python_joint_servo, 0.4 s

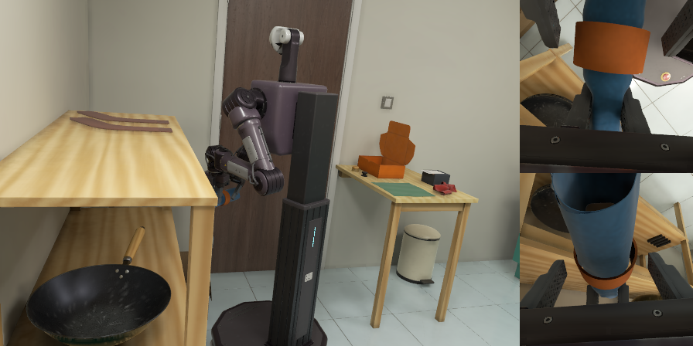R joints 35 32 -74 111 -53 -19 32, 276 91 846, -14 66 -74, -96 -28 -7, 88. L joints -39 -1 -9 135 -9 -94 -59, 260 150 833, 2 -9 -100, -96 -28 0, 27. Torso joints 766. Base. Camera -1060 1257 1409, 67 -70 -25, -70 -71 9
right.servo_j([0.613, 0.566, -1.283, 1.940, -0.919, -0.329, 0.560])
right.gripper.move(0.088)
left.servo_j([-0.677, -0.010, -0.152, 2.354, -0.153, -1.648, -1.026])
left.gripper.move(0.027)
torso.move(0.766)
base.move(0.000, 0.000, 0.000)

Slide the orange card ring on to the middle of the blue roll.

right.servo_j([0.676, 0.691, -1.185, 2.110, -1.021, -0.260, 0.669])
left.servo_j([-0.707, -0.011, -0.025, 2.365, -0.110, -1.598, -1.016])
left.gripper.move(0.017)
